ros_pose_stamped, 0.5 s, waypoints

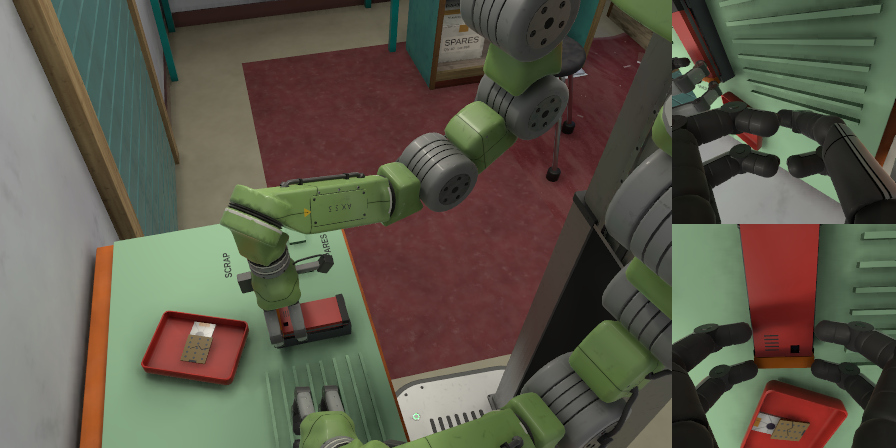R 435 -68 874, -9 0 -100, -4 100 0, 47, tips 18 -32 131, 18 31 131, -18 31 131, -18 -31 131. L 430 141 911, 20 -61 -77, 16 79 -59, 0, tips 0 0 147, 18 -11 108, -18 -11 109, -18 11 109. Base. Camera 434 463 1664, -11 -67 -73, -98 18 -2
right_pose: {position: {x: 0.4348, y: -0.0677, z: 0.8736}, orientation: {x: 0.019, y: -0.999, z: 0.000, w: 0.043}}
right_gripper: {position: 0.0469}
right_thumb: {thumb_x: 0.0182, thumb_y: -0.0315, thumb_z: 0.1308}
right_index: {index_x: 0.0184, index_y: 0.0313, index_z: 0.1306}
right_middle: {middle_x: -0.0184, middle_y: 0.0306, middle_z: 0.1310}
right_ring: {ring_x: -0.0184, ring_y: -0.0310, ring_z: 0.1312}
left_pose: {position: {x: 0.4301, y: 0.1408, z: 0.9111}, orientation: {x: 0.044, y: 0.939, z: -0.319, w: 0.119}}
left_gripper: {position: 0.0000}
left_thumb: {thumb_x: 0.0000, thumb_y: 0.0001, thumb_z: 0.1470}
left_index: {index_x: 0.0184, index_y: -0.0112, index_z: 0.1080}
left_middle: {middle_x: -0.0184, middle_y: -0.0113, middle_z: 0.1086}
left_ring: {ring_x: -0.0184, ring_y: 0.0112, ring_z: 0.1085}
base: {forward: 0.0000, left: 0.0000, turn_left: 0.000}

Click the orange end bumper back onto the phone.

right_pose: {position: {x: 0.4349, y: -0.0676, z: 0.8773}, orientation: {x: 0.019, y: -0.999, z: -0.001, w: 0.045}}
right_gripper: {position: 0.0548}
right_thumb: {thumb_x: 0.0182, thumb_y: -0.0358, thumb_z: 0.1360}
right_index: {index_x: 0.0184, index_y: 0.0362, index_z: 0.1360}
right_middle: {middle_x: -0.0184, middle_y: 0.0086, middle_z: 0.1262}
right_ring: {ring_x: -0.0184, ring_y: -0.0079, ring_z: 0.1263}
left_pose: {position: {x: 0.4305, y: 0.1407, z: 0.9109}, orientation: {x: 0.044, y: 0.939, z: -0.319, w: 0.119}}
left_gripper: {position: 0.0005}
left_thumb: {thumb_x: 0.0006, thumb_y: 0.0005, thumb_z: 0.1466}
left_index: {index_x: 0.0184, index_y: -0.0111, index_z: 0.1079}
left_middle: {middle_x: -0.0184, middle_y: -0.0114, middle_z: 0.1085}
left_ring: {ring_x: -0.0184, ring_y: 0.0113, ring_z: 0.1085}
base: {forward: 0.0002, left: -0.0002, turn_left: 0.000}
